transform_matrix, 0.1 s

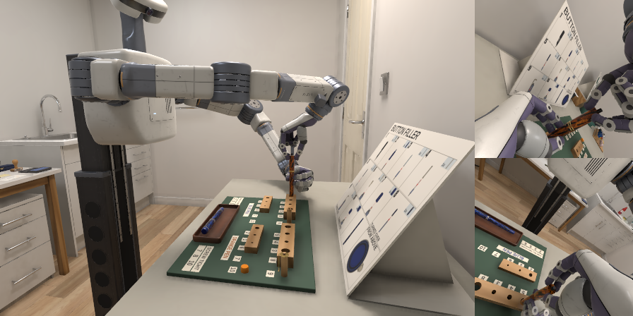R 547 28 965, -3 1 -100, -98 19 3, 9, tips 15 34 124, 24 59 125, 6 57 125, -10 40 64, -21 39 58. L 549 34 888, -39 -92 1, -92 39 8, 9, tips 14 -34 124, 24 -57 126, 5 -58 125, -10 -43 56, -22 -41 51. Base. Camera 570 -825 1121, -22 96 -18, 97 22 -3
right matrix: -0.189 -0.981 -0.029 0.547 -0.982 0.189 0.012 0.028 -0.006 0.031 -1.000 0.965; gripper: 0.009; thumb: 0.015 0.034 0.124; index: 0.024 0.059 0.125; middle: 0.006 0.057 0.125; ring: -0.010 0.040 0.064; little: -0.021 0.039 0.058
left matrix: 0.077 -0.919 -0.386 0.549 -0.020 0.386 -0.922 0.034 0.997 0.079 0.011 0.888; gripper: 0.009; thumb: 0.014 -0.034 0.124; index: 0.024 -0.057 0.126; middle: 0.005 -0.058 0.125; ring: -0.010 -0.043 0.056; little: -0.022 -0.041 0.051
base: 0.000 0.000 0.000

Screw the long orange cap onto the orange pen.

right matrix: -0.499 -0.866 -0.022 0.547 -0.867 0.499 0.012 0.028 0.000 0.025 -1.000 0.964; gripper: 0.000; thumb: 0.015 0.042 0.123; index: 0.023 0.055 0.124; middle: 0.006 0.053 0.123; ring: -0.010 0.040 0.061; little: -0.020 0.039 0.055
left matrix: 0.077 -0.919 -0.386 0.549 -0.021 0.386 -0.922 0.034 0.997 0.079 0.011 0.888; gripper: 0.000; thumb: 0.019 -0.057 0.116; index: 0.021 -0.044 0.121; middle: 0.005 -0.049 0.121; little: -0.021 -0.041 0.051
